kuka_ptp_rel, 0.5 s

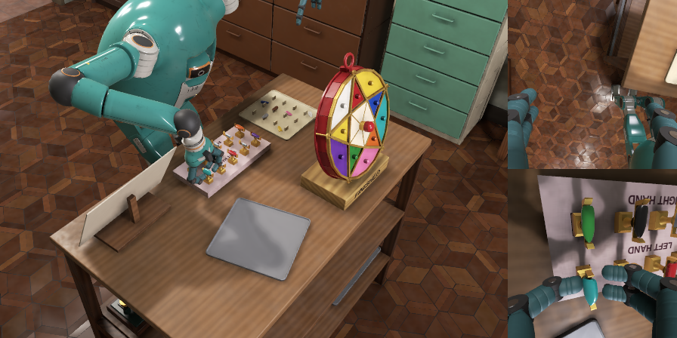R joints 101 112 -83 117 -65 64 122, 418 -367 44, 5 28 -96, 14 95 29, 19, tips 0 -18 130, 12 18 131, -12 18 131. L joints 114 115 -60 122 -62 103 -51, 362 379 211, 1 0 -100, 0 -100 0, 126, tips 0 75 145, 12 -74 147, -12 -74 147. Torso joints 364. Base. Camera 1063 -1255 1090, -35 64 -68, 87 50 2

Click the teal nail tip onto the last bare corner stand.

R: PTP_REL {A1 0.35, A2 0.20, A3 0.58, A4 0.13, A5 0.29, A6 0.78, A7 0.32}
R: GRIP(19.4)
